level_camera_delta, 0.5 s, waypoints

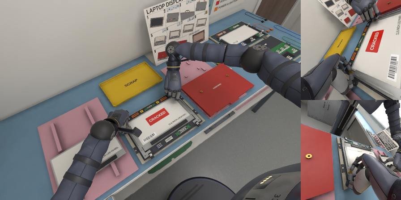R 91 632 464, 0 100 -6, -4 -6 -100, 4, tips 18 33 107, 19 59 108, 7 45 62, -10 43 56, -22 41 51. L -142 635 312, 0 100 5, -11 5 -99, 4, tips 18 -33 106, 18 -60 108, 6 -45 63, -10 -42 56, -22 -42 51. Base. Camera 634, -4 82 58, 100 5 0

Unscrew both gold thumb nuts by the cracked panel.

R501498502500592501501t500500500i500503500m500499506r500497504l500499503 L501496503500591500499t500500500i500498500m500502507r500501504l500502503 B500500500
